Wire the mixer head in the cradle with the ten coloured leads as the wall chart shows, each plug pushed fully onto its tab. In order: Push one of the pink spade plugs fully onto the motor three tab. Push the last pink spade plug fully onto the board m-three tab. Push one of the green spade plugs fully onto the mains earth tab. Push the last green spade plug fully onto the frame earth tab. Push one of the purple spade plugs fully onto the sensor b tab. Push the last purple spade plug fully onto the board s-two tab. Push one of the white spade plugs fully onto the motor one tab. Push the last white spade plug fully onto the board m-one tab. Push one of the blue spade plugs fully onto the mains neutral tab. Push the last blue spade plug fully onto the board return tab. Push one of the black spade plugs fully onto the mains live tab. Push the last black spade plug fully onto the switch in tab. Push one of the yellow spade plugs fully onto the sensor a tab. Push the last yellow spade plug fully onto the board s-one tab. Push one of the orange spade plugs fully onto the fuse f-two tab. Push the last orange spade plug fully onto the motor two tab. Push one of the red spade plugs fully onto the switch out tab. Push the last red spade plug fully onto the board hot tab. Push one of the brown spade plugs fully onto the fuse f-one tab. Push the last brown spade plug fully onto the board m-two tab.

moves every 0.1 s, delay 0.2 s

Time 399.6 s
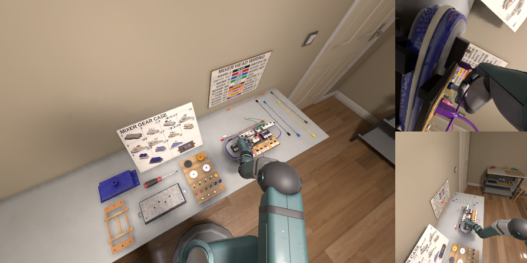C558 R581703366572529563436493577000t517542607i519551608m507545562e556604280 E582558

R500518499
R501520499
hold
R501519499
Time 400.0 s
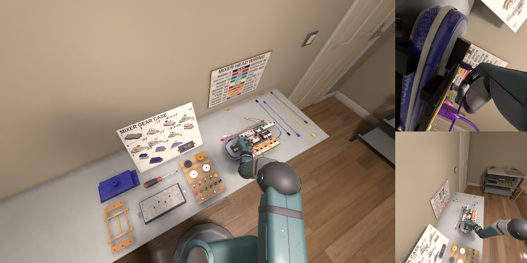C558 R581703366572529563436493577000t517542607i519551608m507545562e556605281 E582558

R500513499
R500507499
R500501499
R500497499
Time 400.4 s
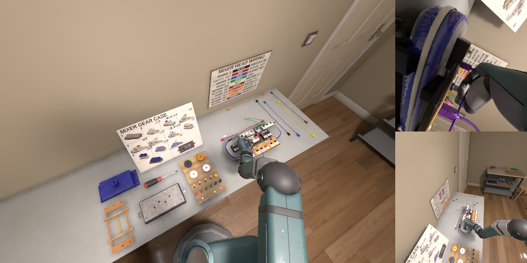C558 R580703366572529563436493577000t517542607i519551608m507545562e556603280 E582558

hold
Rt505526478i506477479
hold
R500500500t505527477i506476478
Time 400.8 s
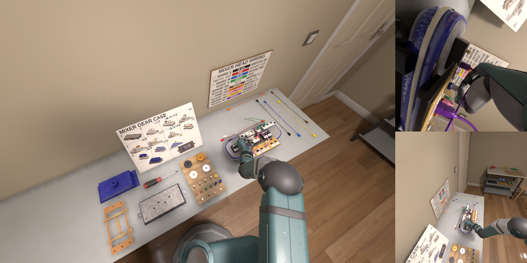C558 R580703364572530562436494577000t517542607i519551608m507545562e556602278 E582558

hold
hold
hold
Rt504519484i504483485m500499503
Rt502504495i501499495m500498507
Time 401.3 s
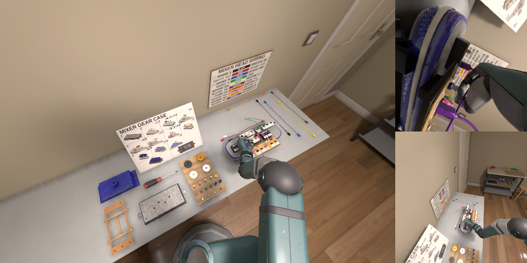C558 R580703365572530562436494577000t517542607i519551608m507545562e556603279 E582558

Rt501491499i499511499m500499510
Rt500488501i498513500m500500506
Rt500487502i498512502m499500506
Rt500494500i499505501
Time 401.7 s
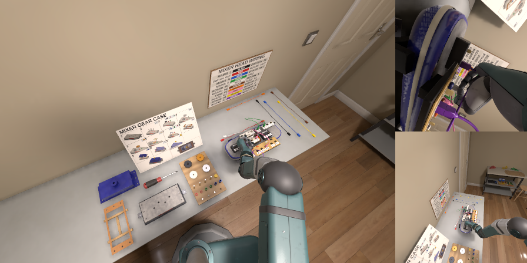C558 R580703365572530562436494577000t518538605i519556606m507543570e556603279 E582558

Rt500499499m500500502
R500500499i500499500
R497495496
R494488494500499500500i500499500
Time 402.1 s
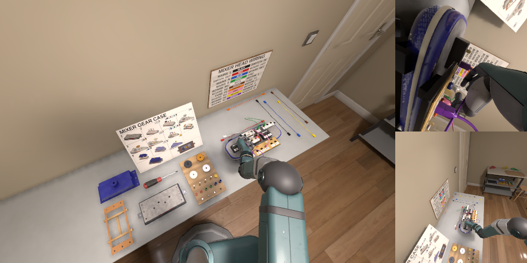C558 R580703365572530562436494577009t518530606i518565608m506543574e556602279 E582558

R494478495
R496470496500500502500
R497464497498502509500
R497461497496504518500
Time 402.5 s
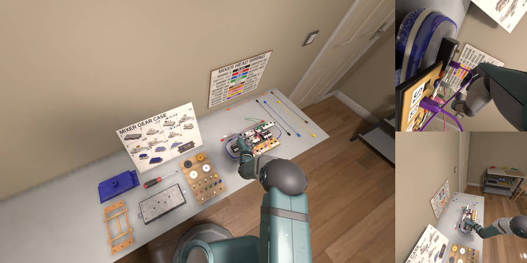C558 R578696363571530563435494576008t518530606i518564608m507543574e555597278 E582558

R497464497494507524500
R499471498493509527500
R501478500493510527500
R501483501493511526500
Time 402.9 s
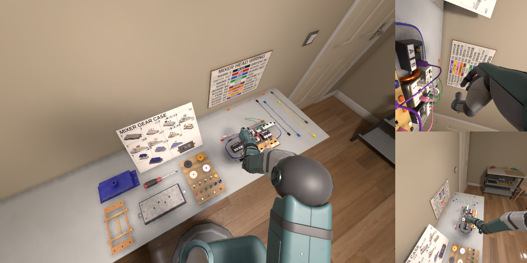C558 R576682361564553556444482581008t518530606i518564608m507543574e554578272 E582558

R501486501493512525500
R502488501493512523500
R502489501494512520500
R501490502495511517500
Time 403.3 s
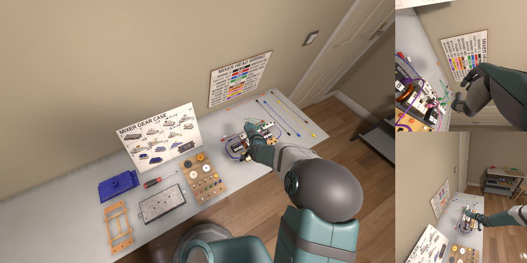C558 R576676361547579539468474591008t518530606i518564608m507543574e554567266 E582558

R501492501495510515500
R501493501496509513500
R501495501496508511500
R501496500497506509500
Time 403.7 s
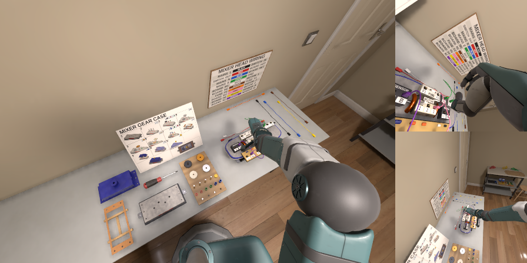C558 R576672361531591526489476596008t518530606i518564608m507543574e554564263 E582558

R501496500498505506500
R501497500499504504500
R501498500499502502500
hold
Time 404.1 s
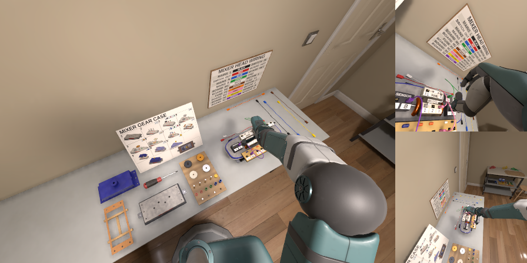C558 R576671361522596520500479598008t518530606i518564608m507543574e555562262 E582558

R500500500500500500500
hold
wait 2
B502500501
B507500504
